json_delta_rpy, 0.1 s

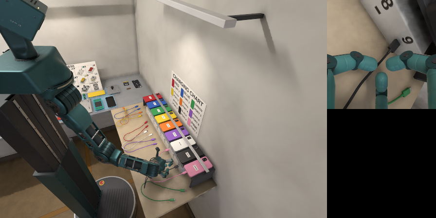R 531 -8 57, 62 27 -73, 65 -70 29, 16, tips 0 -16 136, 14 8 136, -14 8 136. Base. Camera 445 -524 1016, 5 74 -67, 100 -4 3

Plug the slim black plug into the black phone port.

{"arm": {"position": {"x": -8.8, "y": -0.3, "z": 4.5}, "rotation": {"roll": 2.8, "pitch": 1.1, "yaw": -2.6}}}
